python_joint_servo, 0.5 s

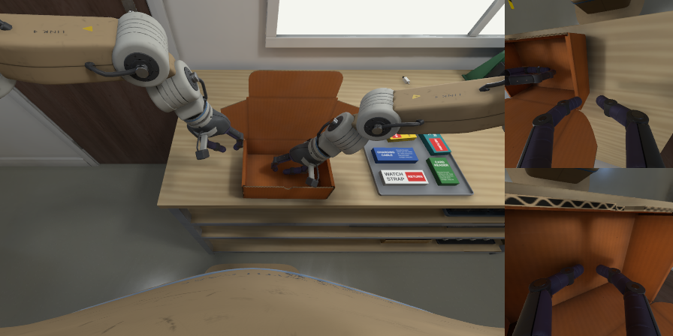R joints 85 25 -119 92 -30 -3 68, 419 -88 843, 15 46 -87, 2 88 47, 18, tips 0 -16 144, 0 19 146. L joints 93 16 -103 93 -59 -4 76, 433 62 937, 17 -30 -94, 4 96 -29, 21, tips 0 19 146, 0 -18 146. Torso joints 546. Base. Head 0 58. Camera 85 0 1400, 52 0 -85, 0 -100 0
right.servo_j([1.476, 0.433, -2.073, 1.609, -0.521, -0.061, 1.183])
right.gripper.move(0.018)
right.move_thumb(0.000, -0.016, 0.144)
right.move_index(0.000, 0.019, 0.146)
left.servo_j([1.630, 0.285, -1.795, 1.627, -1.024, -0.070, 1.324])
left.gripper.move(0.021)
left.move_thumb(0.000, 0.019, 0.146)
left.move_index(0.000, -0.018, 0.146)
torso.move(0.546)
base.move(0.000, 0.000, 0.000)
head.move(0.001, 1.019)

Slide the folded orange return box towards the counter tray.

right.servo_j([1.456, 0.430, -2.081, 1.582, -0.507, -0.055, 1.163])
right.gripper.move(0.045)
right.move_thumb(0.000, -0.043, 0.150)
right.move_index(0.000, 0.019, 0.147)
left.servo_j([1.511, 0.381, -1.907, 0.996, -0.735, 0.719, 0.835])
left.move_index(0.000, -0.018, 0.147)
